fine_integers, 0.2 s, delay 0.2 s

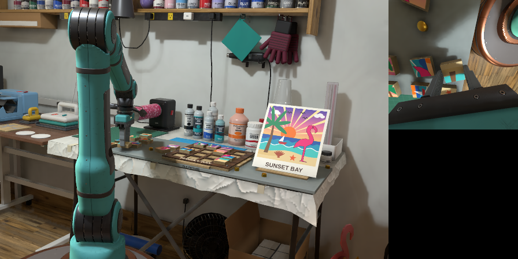R 329 345 52, 0 0 -100, -72 -70 0, 47. Camera -438 -1140 440, 59 78 -19, 80 -60 5
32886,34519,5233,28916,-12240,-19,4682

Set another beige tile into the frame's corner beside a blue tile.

35843,30054,8150,25525,-18260,-61,3784
